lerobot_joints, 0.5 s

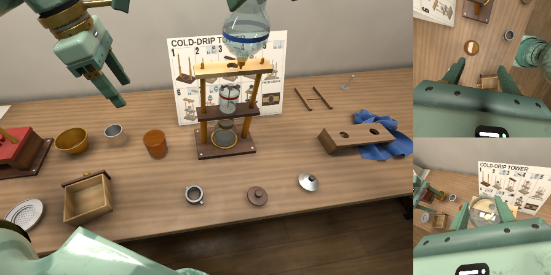R joints 103 13 -58 95 -133 92 -1, 518 88 1241, 43 64 -63, 83 -56 0, 52. L joints 90 75 -56 123 -116 122 -52, 394 307 1092, 11 -22 -97, -87 -49 1, 68. Torso joints 299. Base. Camera 153 27 1329, 59 22 -78, 35 -94 0
{"right_j1.pos": 103.0, "right_j2.pos": 12.6, "right_j3.pos": -58.1, "right_j4.pos": 95.3, "right_j5.pos": -132.8, "right_j6.pos": 91.8, "right_j7.pos": -1.2, "right_grip.pos": 48, "left_j1.pos": 90.2, "left_j2.pos": 74.9, "left_j3.pos": -56.1, "left_j4.pos": 123.4, "left_j5.pos": -116.3, "left_j6.pos": 122.4, "left_j7.pos": -51.8, "left_grip.pos": 62, "t1.pos": 299.4, "forward.pos": 0.0, "left.pos": 0.0, "turn_left.pos": 0.0}

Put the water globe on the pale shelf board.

{"right_j1.pos": 101.7, "right_j2.pos": 7.8, "right_j3.pos": -58.6, "right_j4.pos": 83.2, "right_j5.pos": -130.0, "right_j6.pos": 86.0, "right_j7.pos": -9.9, "right_grip.pos": 38, "left_j1.pos": 90.1, "left_j2.pos": 75.0, "left_j3.pos": -56.1, "left_j4.pos": 123.4, "left_j5.pos": -116.1, "left_j6.pos": 122.3, "left_j7.pos": -51.8, "left_grip.pos": 62, "t1.pos": 299.4, "forward.pos": 0.0, "left.pos": 0.0, "turn_left.pos": 0.0}
